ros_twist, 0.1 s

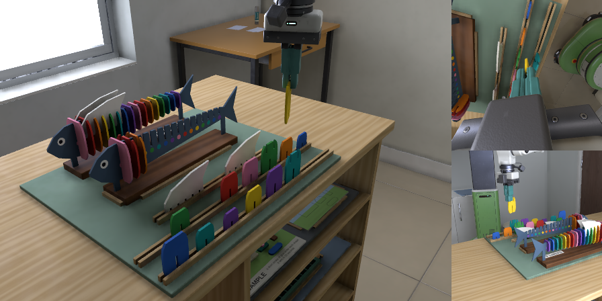R 635 154 999, 0 0 -100, -68 -73 0, 3. Camera 25 604 1259, 78 -40 -48, -47 -88 -2

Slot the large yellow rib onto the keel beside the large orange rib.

twist: {linear: {x: 0.075, y: 0.188, z: -0.001}, angular: {x: 0.04, y: -0.02, z: 0.68}}
gripper: {position: 0.000}
